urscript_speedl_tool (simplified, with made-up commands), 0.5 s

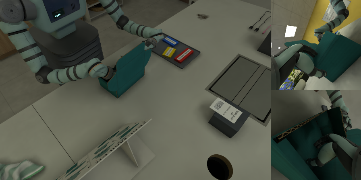R -95 704 588, 27 94 -22, 67 -1 74, 46, tips 12 10 104, 18 68 105, 4 68 105. L 9 644 696, -24 68 -70, 47 71 53, 57, tips 13 -4 105, 18 -73 105, 3 -75 105. Base. Camera 1470, -2 79 61, 100 3 0

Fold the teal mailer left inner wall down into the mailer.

right: speedl(in_tool([0.000, -0.001, 0.000, 0.00, 0.00, 0.00]), a=5)
right: rq_move(97)
right: set_thumb([0.000, 0.000, 0.000])
right: set_index([0.000, 0.002, 0.001])
right: set_middle([0.000, 0.000, 0.000])
left: speedl(in_tool([0.015, -0.009, 0.060, -0.60, -0.23, 0.22]), a=5)
left: rq_move(93)
left: set_thumb([0.000, -0.013, 0.000])
left: set_index([-0.001, 0.008, 0.000])
left: set_middle([0.000, 0.004, 0.000])
set_base([0.000, 0.000, 0.000])
